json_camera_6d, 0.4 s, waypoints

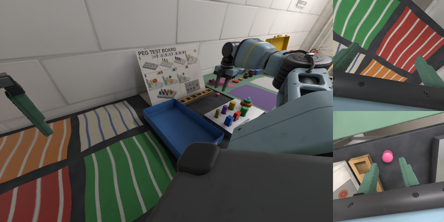R 327 -143 702, 0 79 61, 56 51 -66, 40. L -231 56 143, 0 80 60, -58 49 -65, 110. Base. Head -54 37. Camera 371, 0 -80 -60
{"right": {"position": [0.327, -0.143, 0.702], "rotation": [0.828, -0.339, 0.447, 0.561, 0.506, -0.655], "gripper": 0.040}, "left": {"position": [-0.231, 0.056, 0.143], "rotation": [0.815, 0.351, -0.462, -0.580, 0.493, -0.648], "gripper": 0.110}, "base": [0.000, 0.000, 0.000], "head": [-0.951, 0.649]}

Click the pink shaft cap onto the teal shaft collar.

{"right": {"position": [0.327, -0.108, 0.730], "rotation": [0.828, -0.339, 0.447, 0.561, 0.507, -0.654], "gripper": 0.040}, "left": {"position": [-0.231, 0.056, 0.143], "rotation": [0.815, 0.350, -0.462, -0.580, 0.493, -0.649], "gripper": 0.110}, "base": [0.000, 0.000, 0.000], "head": [-0.949, 0.650]}
